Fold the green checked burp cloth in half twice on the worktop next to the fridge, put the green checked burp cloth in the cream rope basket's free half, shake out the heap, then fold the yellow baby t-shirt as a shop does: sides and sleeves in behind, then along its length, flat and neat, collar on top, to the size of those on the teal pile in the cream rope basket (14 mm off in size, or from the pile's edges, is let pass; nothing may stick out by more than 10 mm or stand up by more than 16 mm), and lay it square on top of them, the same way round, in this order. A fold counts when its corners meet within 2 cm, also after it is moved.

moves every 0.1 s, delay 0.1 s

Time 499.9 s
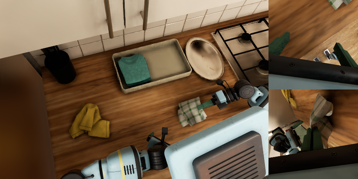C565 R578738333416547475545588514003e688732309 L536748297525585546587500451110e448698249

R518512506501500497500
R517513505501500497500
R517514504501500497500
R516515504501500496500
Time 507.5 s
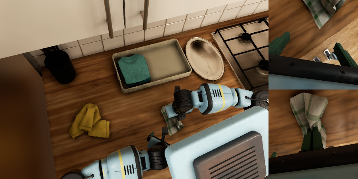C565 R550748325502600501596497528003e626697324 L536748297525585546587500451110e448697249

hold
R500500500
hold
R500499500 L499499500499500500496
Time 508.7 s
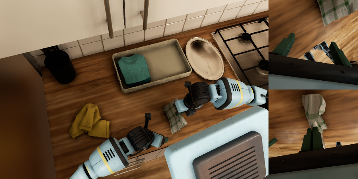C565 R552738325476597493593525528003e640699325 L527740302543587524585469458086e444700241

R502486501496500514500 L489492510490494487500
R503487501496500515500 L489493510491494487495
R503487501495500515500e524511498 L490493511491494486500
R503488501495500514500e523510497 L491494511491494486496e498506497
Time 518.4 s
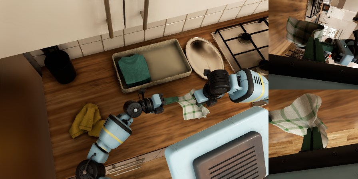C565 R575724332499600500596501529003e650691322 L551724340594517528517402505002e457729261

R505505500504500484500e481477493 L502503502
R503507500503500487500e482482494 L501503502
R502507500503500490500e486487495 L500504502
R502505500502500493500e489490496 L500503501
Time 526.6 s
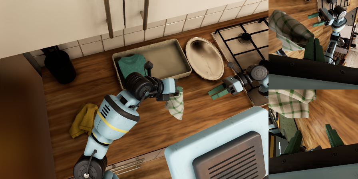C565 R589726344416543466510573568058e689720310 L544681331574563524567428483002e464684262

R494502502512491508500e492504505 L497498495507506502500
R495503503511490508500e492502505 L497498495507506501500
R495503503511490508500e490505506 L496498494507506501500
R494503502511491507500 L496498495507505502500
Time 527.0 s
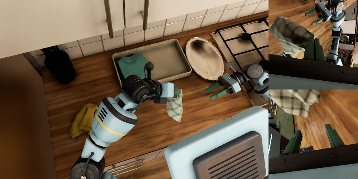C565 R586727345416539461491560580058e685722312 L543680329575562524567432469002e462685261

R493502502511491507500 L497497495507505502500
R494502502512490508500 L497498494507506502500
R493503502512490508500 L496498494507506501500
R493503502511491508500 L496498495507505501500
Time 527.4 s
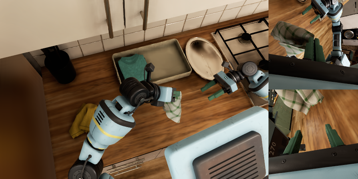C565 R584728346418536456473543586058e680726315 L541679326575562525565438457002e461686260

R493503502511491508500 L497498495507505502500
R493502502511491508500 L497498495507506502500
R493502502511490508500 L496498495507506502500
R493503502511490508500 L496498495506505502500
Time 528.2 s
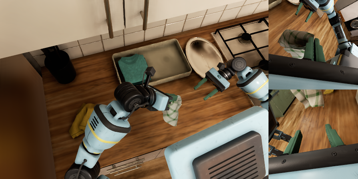C565 R578730348424534445443505582058e667730320 L538678322576560524559451436002e458689258

R499500501502498502500
R500501500
R500500500
hold
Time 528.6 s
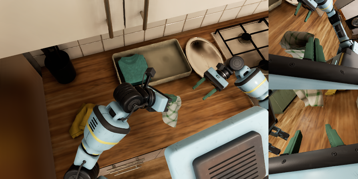C565 R577730348425534444440500580058e666730321 L538678321576560525558454433002e457688257

hold
hold
hold
hold
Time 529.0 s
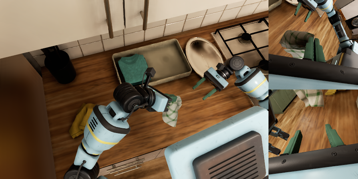C565 R577730348425534444440500580058e666730321 L538678321576560525558454433002e457688257

hold
hold
hold
hold
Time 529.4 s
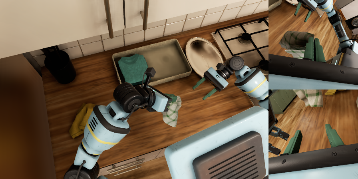C565 R577730348425534444440500580058e666730321 L538678321576560525558454433002e457688257

hold
hold
hold
hold
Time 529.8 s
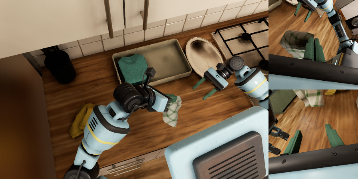C565 R577730348425534444440500580058e666730321 L538678321576560525558454433002e457688257

hold
R500500498500503500500 L500500499500499500500
R500499495500507500500 L500500499500497500500
R501498493500511499500 L500500500501495500500
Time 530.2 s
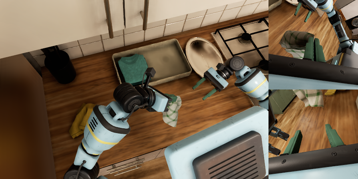C565 R577730348424534445442500581058e667730320 L538678321576560525559453434002e457688257

R501498492501514499500 L500500500501494500500
R500498491501515500500 L501500499500494500500
R499497491500514500500 L500500500500494500500
R498498492500514500500 L500500500500494500500
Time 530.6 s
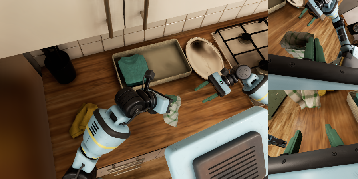C565 R577729344415535461458499591058e678731315 L538678321574560532564454439002e455687254

R497498492500515500497e522494487 L500500500500493500500
R497498492500515500500e520491488 L500499500500493500500
R497497493500514500500e518489489 L500500500500494500500
R497498493500514500500e515490490 L500500500500494500500
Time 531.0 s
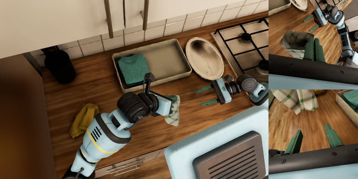C565 R575728341408535481480500598055e688729309 L538677321570560539570454445002e454686252

R496498494500514500500 L499500501500494500500
R495498494500515500500 L500500500500495500500
R493497493500515500500 L500500500500495500500
R491498493500514500500 L500500500500495500500
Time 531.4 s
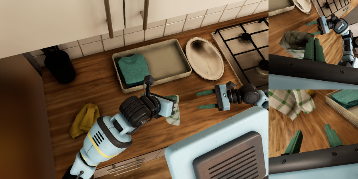C565 R574727338406535502502500600055e694724305 L538678321567560545574453452002e454685250

R489498493500513500500 L500500500500496500500
R488498493500513499500 L500500500500496501500
R487498492500513499500 L500500500500496500500
R485498492500514500500 L500500500500496500500
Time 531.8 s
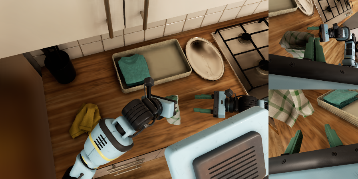C565 R569727334409535521522499598055e694719306 L538678321563560549577454457002e453683249

R483498493500515500500 L499500500500496500500
R483497494500514500500e474507518 L499500500500496500500
R484497494500512501500e472505517 L500500500500497500500
R487498495500510501500 L500500500500497500500
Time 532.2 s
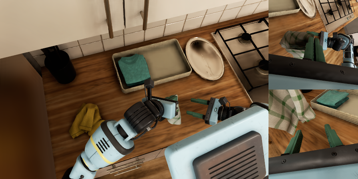C565 R562726331415535539541499591055e685722313 L538678321560560553580453461002e453682247

R490499497500507500500
R494498498500504500500 L500499500500499500500
R498499499500502500500 L500500500
hold
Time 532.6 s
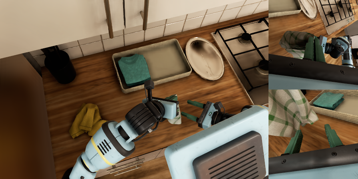C565 R557725329419534548551500586055e676723318 L538678321559560554581453464002e453681247

hold
hold
hold
hold
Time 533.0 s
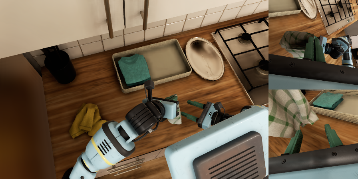C565 R558725329420534549552500585055e675723318 L538678321559560554581453464002e453681247

hold
hold
R497501501
R493502503501500500503
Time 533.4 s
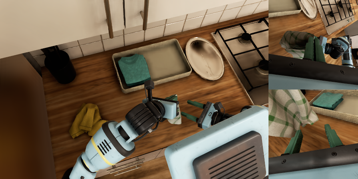C565 R558725329420534549552500585055e675723318 L538678321559560554581453464002e453681247

R490504504501500501500
R488504505501500501505
R487504506501500501500
R487504506
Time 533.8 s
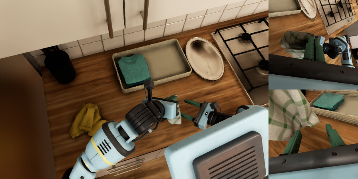C565 R554726331420533549552499585060e672725319 L538678321559560554581453464002e453681247

R487504506500500501500
R487504506500500502500
R487504506
R488504507
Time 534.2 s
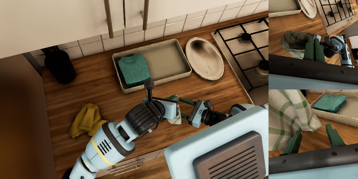C565 R548728333419531549552500585060e666728321 L538678321559560554581453464002e453681247

R489504506
R491503505501500500500
R493502504e495498502
R495501503
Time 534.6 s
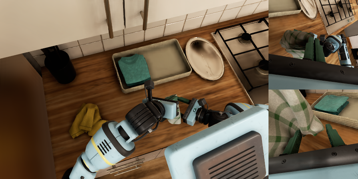C565 R543729336419531550552500585060e662730322 L538678321559560554581453464002e453681247

hold
hold
hold
R500500500
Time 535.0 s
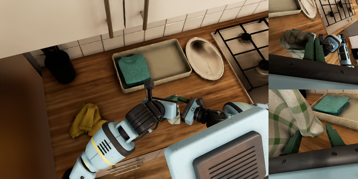C565 R541730337419531550552499585060e661729322 L538678321559560554581453464002e453681247

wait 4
R499500500500499500494
R498499501
R498499502500500500492
R498499501
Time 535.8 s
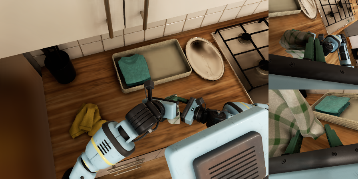C565 R541729337418531549551499586054e661729322 L538678321559560554581453464002e453681247

R498499501500500500495
hold
R500500500
R500500500500500500492
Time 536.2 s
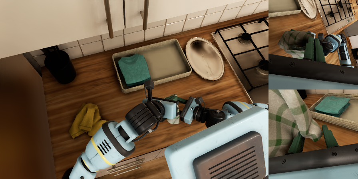C565 R540729338418531549551499586044e660729323 L538678321559560554581453464002e453681247

hold
R500500500500500500497
hold
R500500500500500500492
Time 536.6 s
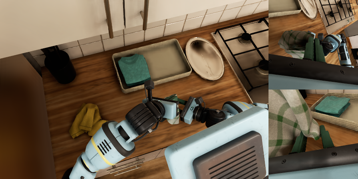C565 R540729338418531549551499586033e660729323 L538678321559560554581453464002e453681247

hold
R500500500500500500497
hold
R500500500500500500492
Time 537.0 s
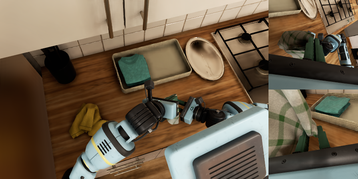C565 R540729338418531549551499586021e660729323 L538678321559560554581453464002e453681247

hold
R500500500500500500494
hold
hold
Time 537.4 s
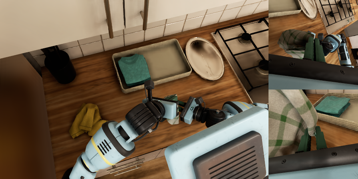C565 R540729338418531549551499586013e660729323 L538678321559560554581453464002e453681247

hold
R500500500500500500494
hold
hold
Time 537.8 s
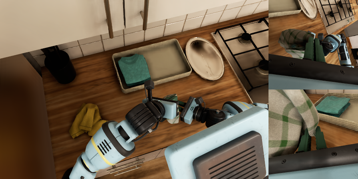C565 R540729338418531549551499586012e660729323 L538678321559560554581453464002e453681247

hold
hold
hold
hold
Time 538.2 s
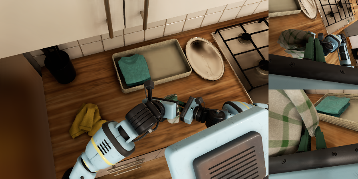C565 R540729338418531549551499586012e660729323 L538678321559560554581453464002e453681247

hold
hold
hold
hold
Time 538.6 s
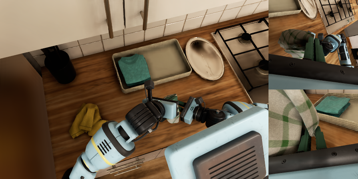C565 R540729338418531549551499586012e660729323 L538678321559560554581453464002e453681247

hold
hold
R501500500
R504499500499499497500 L498501500
R508498500499497493500 L496502499
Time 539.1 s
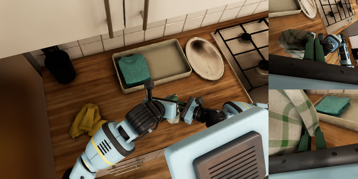C565 R541729338419531549551499586012e660729323 L538678321559560554581453464002e453681247

R512496501499494490500 L494503498
R515495501498493488500 L492504497
R516495501498493487500 L492505498
R516496500498492487500 L492505498e496502494
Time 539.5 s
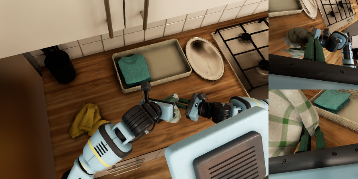C565 R546727338421545541543494590012e665719322 L535679320559560554581453464002e452683246

R516495500498492487500 L492506498e495502492
R515494499498493487500 L493506498
R514495499498493486500 L493507498
R513495499497492486500 L493507498
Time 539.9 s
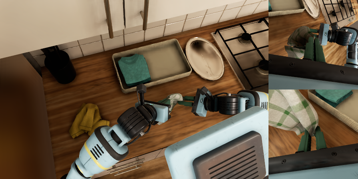C565 R553725338427561531531488594012e669709321 L532682320559560555581453464002e449685243

R513495499497492487500e498482499 L493507498
R512495498498493487500 L493508498
R511495498499493487500 L493509497
R510495498498493487500 L493509498
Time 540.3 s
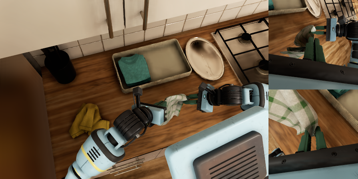C565 R559723337438576521517486598012e668702321 L529685319559560554581453464002e447687240

R510494497498492487500 L494508498
R510493497498492487500 L494509498
R510494497498493487500 L494510498
R510494497498493486500 L494511498
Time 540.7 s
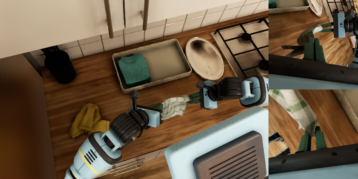C565 R563720336452587513503487599012e663697321 L526689318559560554581453464002e445690238

R510494497498492486500 L494511498
R509493497499492487500 L494512498
R509494497499493487500 L494513499
R509493496498493487500 L495513499
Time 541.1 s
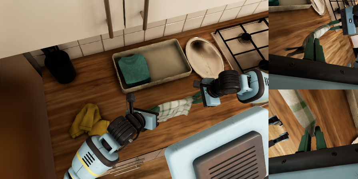C565 R567718335470595506489490599012e657692321 L523694317559560554581453464002e443693235

R509493496498493487500 L495514498
R508493497499493487500e484485497 L495514498
R506494496499493488500 L495513498
R505494496498494490500 L496511499e497504494
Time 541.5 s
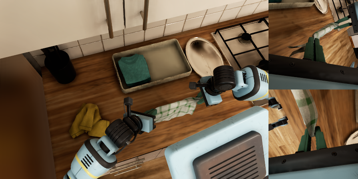C565 R571715333489599502477496597012e650686321 L521701316559560554581453464002e441697233

R504496498499496492500 L497508499e498500494
R504498499499497494500e494491497 L498506499
L498503500
R501499500 L498501500
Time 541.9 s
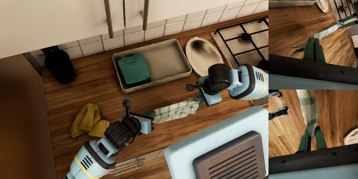C565 R572713332500600499471501596012e645682320 L520704316559559554580453463002e440698231

hold
hold
hold
hold
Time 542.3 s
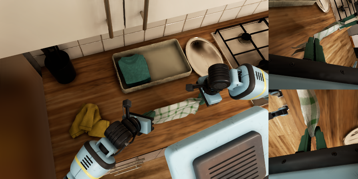C565 R572713332500600499471501596012e645682320 L520704316559559554580453463002e440698231

hold
hold
hold
hold
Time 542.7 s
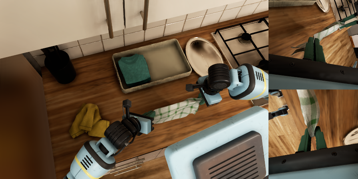C565 R572713332500600499471501596012e645682320 L520704316559559554580453463002e440698231

hold
hold
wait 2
B498500496
B491500484
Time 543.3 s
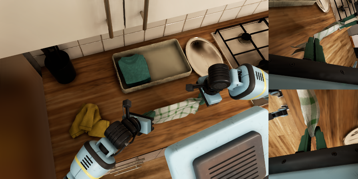C565 R572713332500600499471501596012e645682320 L520704316559559554580453463002e440698231

B482500466
L500498497500499501500 B474501451
B469501442
L499499499 B468502439
